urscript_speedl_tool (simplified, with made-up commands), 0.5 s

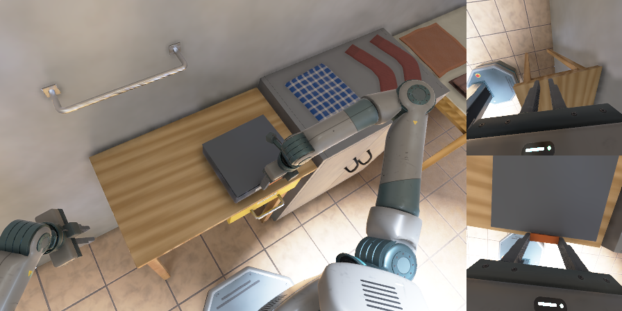R 228 969 413, -4 100 7, 85 0 53, 74. L -333 912 200, 9 96 25, -51 -18 85, 24. Base. Camera 1054, 8 89 46, 100 -9 0

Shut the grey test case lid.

right: speedl(in_tool([-0.001, 0.000, 0.001, 0.00, 0.00, 0.00]), a=5)
right: rq_move(88)
left: speedl(in_tool([0.000, 0.000, 0.000, 0.00, 0.00, 0.00]), a=5)
left: rq_move(208)
set_base([0.000, 0.000, 0.000])
